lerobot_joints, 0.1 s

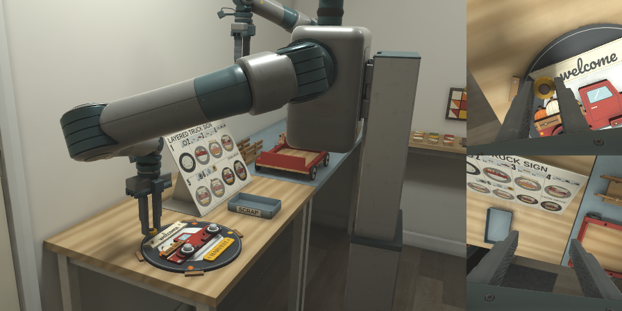R joints 117 74 -88 120 -69 110 -131, 434 -427 479, 0 0 -100, 0 -100 0, 75. L joints 73 36 -105 113 67 -73 62, 496 151 65, 0 0 -100, -34 -94 0, 31. Torso joints 828. Base. Camera -116 1121 636, 33 -90 -29, -93 -36 2
{"right_j1.pos": 116.8, "right_j2.pos": 74.0, "right_j3.pos": -87.8, "right_j4.pos": 119.5, "right_j5.pos": -69.2, "right_j6.pos": 110.1, "right_j7.pos": -130.8, "right_grip.pos": 58, "left_j1.pos": 73.5, "left_j2.pos": 36.0, "left_j3.pos": -104.5, "left_j4.pos": 113.1, "left_j5.pos": 67.1, "left_j6.pos": -73.4, "left_j7.pos": 62.3, "left_grip.pos": 24, "t1.pos": 828.1, "forward.pos": 0.0, "left.pos": 0.0, "turn_left.pos": 0.0}

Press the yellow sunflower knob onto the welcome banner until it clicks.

{"right_j1.pos": 116.8, "right_j2.pos": 74.0, "right_j3.pos": -87.8, "right_j4.pos": 119.5, "right_j5.pos": -69.2, "right_j6.pos": 110.1, "right_j7.pos": -130.8, "right_grip.pos": 58, "left_j1.pos": 73.3, "left_j2.pos": 36.0, "left_j3.pos": -104.6, "left_j4.pos": 112.9, "left_j5.pos": 66.9, "left_j6.pos": -73.2, "left_j7.pos": 62.2, "left_grip.pos": 0, "t1.pos": 828.0, "forward.pos": 0.0, "left.pos": 0.1, "turn_left.pos": 0.0}
